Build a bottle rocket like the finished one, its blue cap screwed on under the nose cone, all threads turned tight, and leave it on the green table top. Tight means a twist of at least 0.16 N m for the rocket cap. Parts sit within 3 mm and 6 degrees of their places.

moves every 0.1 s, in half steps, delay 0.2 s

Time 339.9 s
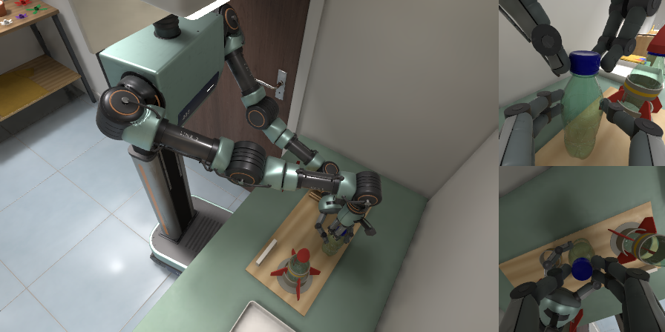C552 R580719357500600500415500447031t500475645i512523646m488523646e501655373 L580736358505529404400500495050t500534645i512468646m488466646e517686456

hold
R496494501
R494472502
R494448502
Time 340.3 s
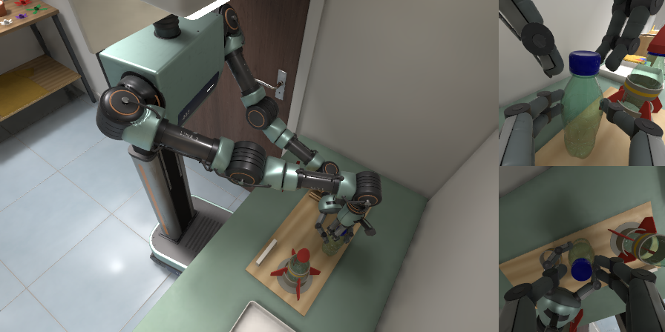C552 R580719357500600500415500447042t500470645i512529646m488529647e501655373 L580736358505529404400500495050t500534645i512468646m488466646e517686456

R489426499500496497500
R482420494502492493500 L496496501
R470440488503484488500 L497490502
R459466484502478483500 L497482505
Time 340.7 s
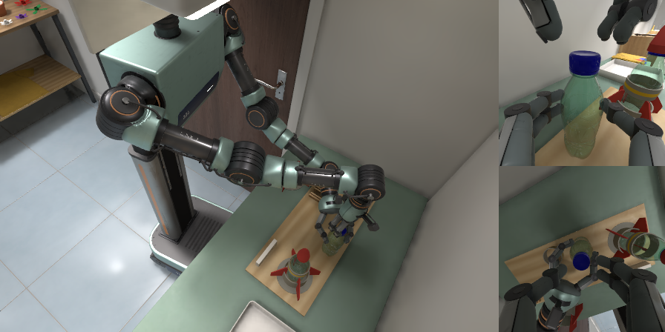C552 R579708357502600500416502445042t500470645i512529646m488529647e500659375 L580736358505529404400500495050t500534645i512468646m488466646e517686456

R454484483502474480500 L496476508
R454486483502472480500 L495478509
R450484486500470477500 L495480519500498500500
R441482490498464471500 L492486542501496502500
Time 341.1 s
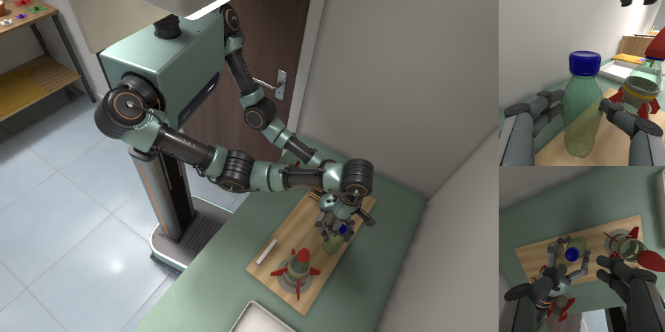C552 R572701354515599503427513433042t500470645i512529646m488529647e491673376 L580733359505529404400500495050t500534645i512468646m488466646e514689457

R431480496495460468500 L490490562501494502500
R418482499490456465500 L487490577501492502500
R408492499483454462500 L483484591500490500500
R398506494476452460500 L478482601500488500500
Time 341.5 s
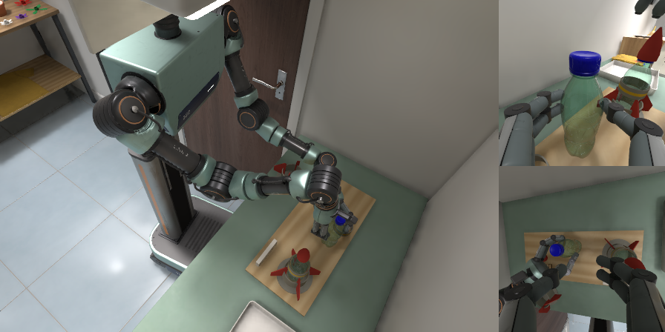C552 R559697352534594507452524416042t500470645i512529646m488529647e477687377 L578731368508530405400499491050t500534645i512468646m488466646e505696465

R396522485473454463500 L472476606501486502500
R401538479474462467500 L467472603501486502500
R410552470475468472500 L463470601500486500500
R421554468477474477500 L460468604500484500500
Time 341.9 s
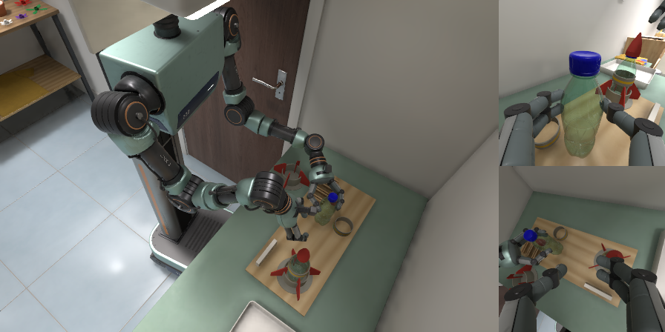C552 R539700350556583507488516402042t500470645i512529646m488529647e446701372 L574727390517531407402499482050t500534645i512468646m488466646e491703482

R439544475483482485500 L456468602499484498500
R462528484490490490500 L453470601499484498500
R485512494493496495500 L454472600499484498500
L454476600497484500500
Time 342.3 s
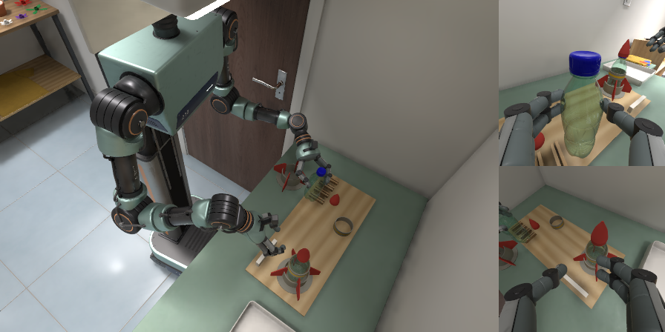C552 R524710344566575505506502400042t500470645i512529646m488529647e415699358 L565721411527532409404499471050t500534645i512468646m488466646e477703504

R501500502500500500500 L453482601496484498500
R498498501 L455486595496484498500
L463492575498486497500
L477496549498490497500
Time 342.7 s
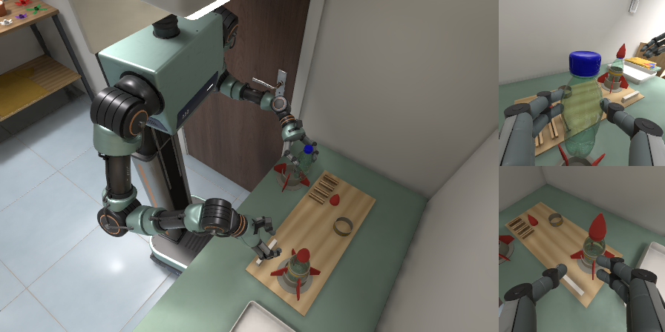C552 R524711344567574505508500400042t500470645i512529646m488529647e413698357 L556716432538530413408499460050t500534645i512468646m488466646e468691532

L489498524
hold
L500500500
hold
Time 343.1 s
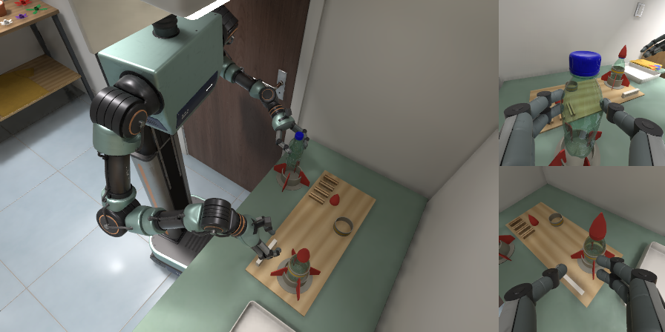C552 R524711344567574505508500400042t500470645i512529646m488529647e413698357 L552715441543529415411500455050t500534645i512468646m488466646e466684541

hold
hold
R500498500
hold
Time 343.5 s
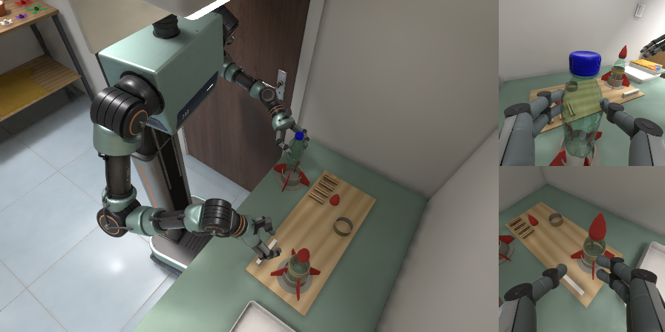C552 R524711343567574505508500400042t500470645i512529646m488529647e413698357 L552716441543529415411500455050t500534645i512468646m488466646e466684541

hold
hold
L505508496
L507520492499500498500
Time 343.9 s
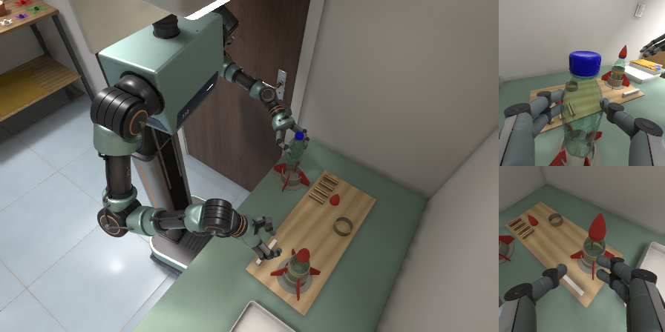C552 R524711343567574505508500400042t500470645i512529646m488529647e414698357 L552716441543529415411500455050t500534645i512468646m488466646e466684541

L504530492
L500538497499500498500
R498498501 L498546501
L498552501
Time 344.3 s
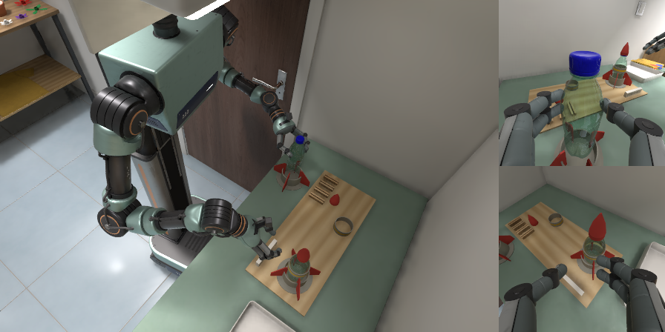C552 R524711343567574505508500400042t500470645i512529646m488529647e414698357 L553722440544528414411500455050t500534645i512468646m488466646e464688535

L498554501
L498554501
L498544501
L500532500
